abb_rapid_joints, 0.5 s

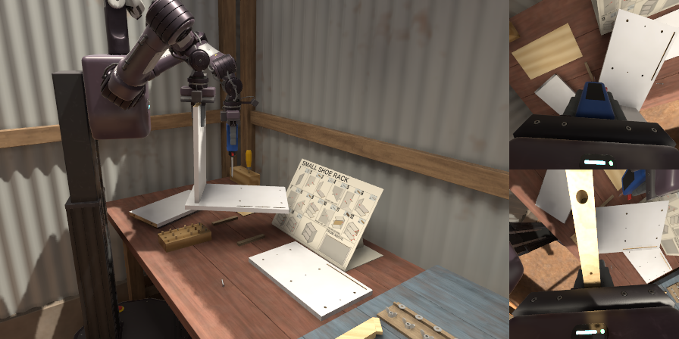R joints 144 44 -107 139 -73 42 110, 304 -130 460, -3 2 -100, 97 -25 -3, 16. L joints 116 11 -110 99 -72 23 -9, 445 -2 362, 0 0 -100, -10 -99 0, 42. Torso joints 830. Base. Camera 184 -1417 711, 23 92 -31, 97 -24 1
T_ROB_R: MoveAbsJ [143.6,43.6,-107.4,138.6,-72.8,41.7,110.1], vmax, fine, tool0;
T_ROB_R: g_MoveTo 15.9;
T_ROB_L: MoveAbsJ [116.1,11.0,-109.7,98.6,-72.0,22.9,-9.0], vmax, fine, tool0;
T_ROB_L: g_MoveTo 41.8;
Set_torso [830.4];
Set_base [0.0,0.0,0.0];

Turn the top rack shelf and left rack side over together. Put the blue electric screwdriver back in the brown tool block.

T_ROB_R: MoveAbsJ [145.6,44.4,-106.3,139.1,-73.3,42.4,110.4], vmax, fine, tool0;
T_ROB_R: g_MoveTo 0.0;
T_ROB_L: MoveAbsJ [116.9,11.2,-109.2,98.7,-72.6,23.7,-9.1], vmax, fine, tool0;
T_ROB_L: g_MoveTo 31.8;
Set_torso [811.5];
Set_base [-0.1,-0.2,0.0];
